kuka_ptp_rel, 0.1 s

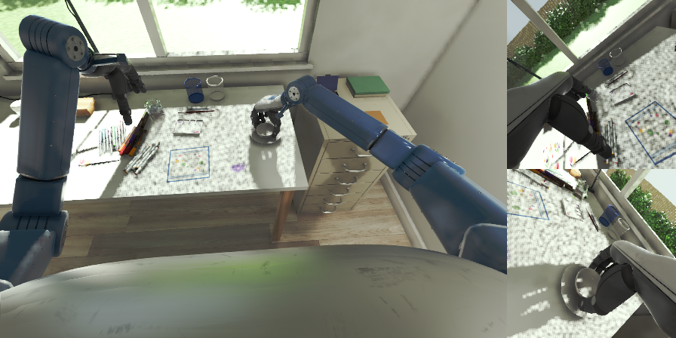R joints 52 30 -57 80 61 -57 -8, 847 -110 37, 0 0 -100, 70 71 0, 74, tips 22 19 177, 29 115 178, 6 114 178, -17 109 173, -39 112 155. L joints 37 32 -10 111 32 -102 20, 758 346 270, 0 0 -100, -100 0 0, 136, tips 21 15 175, 30 -148 177, 6 -149 178, -18 -150 173, -40 -147 146. Torso joints 373. Camera 132 -4 726, 59 -4 -81, -7 -100 0

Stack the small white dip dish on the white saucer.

R: GRIP(75.9)
R: SET_thumb({thumb_x 0.1, thumb_y -1.6, thumb_z 0.0})
R: SET_index({index_x 0.0, index_y 1.1, index_z 0.0})
R: SET_middle({middle_x 0.0, middle_y 1.1, middle_z 0.1})
R: SET_ring({ring_x 0.0, ring_y 1.1, ring_z 0.0})
R: SET_little({little_x 0.0, little_y 1.2, little_z 0.0})
